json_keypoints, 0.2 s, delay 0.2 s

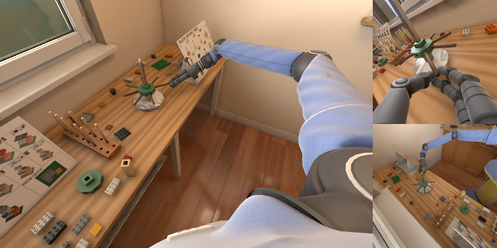R 919 -297 91, 13 87 -47, 83 -36 -43, 0, tips 0 -10 176, 15 14 179, -15 3 174. Base. Camera 128 -39 688, 59 -26 -76, -40 -91 0
{"arm": {"points": [903.5, -401.3, 148.0, 910.8, -293.2, 95.5, 927.4, -300.3, 87.0], "thumb": [0.0, -10.2, 176.3], "index": [15.2, 13.6, 178.8], "middle": [-15.2, 2.7, 174.4]}, "base": [0.0, 0.0, 0.000]}

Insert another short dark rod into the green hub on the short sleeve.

{"arm": {"points": [903.8, -396.1, 148.7, 910.9, -288.1, 96.0, 927.5, -295.2, 87.5], "thumb": [0.0, 2.1, 171.0], "index": [15.2, -4.5, 170.9], "middle": [-15.2, -1.2, 173.3]}}
